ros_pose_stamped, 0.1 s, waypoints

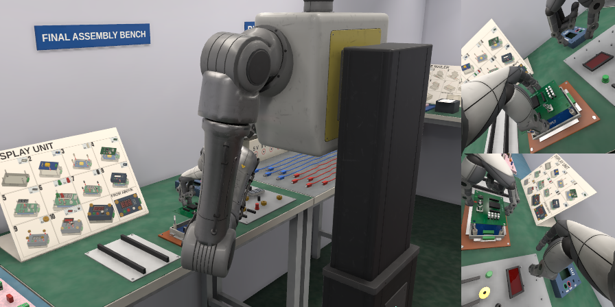R 505 -153 910, 0 0 -100, 65 76 0, 22, tips 14 24 134, 17 77 135, 7 47 80, -11 43 72. L 421 9 884, 2 -1 -100, -100 0 -2, 73, tips 11 -5 134, 26 -94 135, 7 -95 135, -11 -45 62. Base. Camera -497 898 1418, 64 -72 -28, -75 -66 0
right_pose: {position: {x: 0.5048, y: -0.1525, z: 0.9101}, orientation: {x: 0.345, y: 0.939, z: 0.001, w: 0.000}}
right_gripper: {position: 0.0220}
right_thumb: {thumb_x: 0.0141, thumb_y: 0.0238, thumb_z: 0.1343}
right_index: {index_x: 0.0165, index_y: 0.0774, index_z: 0.1354}
right_middle: {middle_x: 0.0069, middle_y: 0.0466, middle_z: 0.0801}
right_ring: {ring_x: -0.0111, ring_y: 0.0434, ring_z: 0.0716}
left_pose: {position: {x: 0.4207, y: 0.0094, z: 0.8835}, orientation: {x: -0.707, y: 0.707, z: -0.011, w: 0.005}}
left_gripper: {position: 0.0728}
left_thumb: {thumb_x: 0.0112, thumb_y: -0.0054, thumb_z: 0.1336}
left_index: {index_x: 0.0262, index_y: -0.0942, index_z: 0.1352}
left_middle: {middle_x: 0.0073, middle_y: -0.0947, middle_z: 0.1352}
left_ring: {ring_x: -0.0108, ring_y: -0.0455, ring_z: 0.0619}
base: {forward: 0.0000, left: 0.0000, turn_left: 0.000}

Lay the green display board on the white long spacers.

right_pose: {position: {x: 0.5049, y: -0.1516, z: 0.9101}, orientation: {x: 0.347, y: 0.938, z: 0.004, w: 0.000}}
right_thumb: {thumb_x: 0.0146, thumb_y: 0.0236, thumb_z: 0.1344}
right_index: {index_x: 0.0165, index_y: 0.0772, index_z: 0.1353}
right_middle: {middle_x: 0.0068, middle_y: 0.0467, middle_z: 0.0803}
right_ring: {ring_x: -0.0111, ring_y: 0.0434, ring_z: 0.0708}
left_pose: {position: {x: 0.4216, y: 0.0091, z: 0.8761}, orientation: {x: -0.707, y: 0.707, z: -0.012, w: 0.003}}
left_gripper: {position: 0.0586}
left_thumb: {thumb_x: 0.0112, thumb_y: -0.0136, thumb_z: 0.1338}
left_index: {index_x: 0.0257, index_y: -0.0893, index_z: 0.1353}
left_middle: {middle_x: 0.0070, middle_y: -0.0913, middle_z: 0.1349}
left_ring: {ring_x: -0.0107, ring_y: -0.0446, ring_z: 0.0625}
base: {forward: -0.0003, left: 0.0002, turn_left: 0.000}
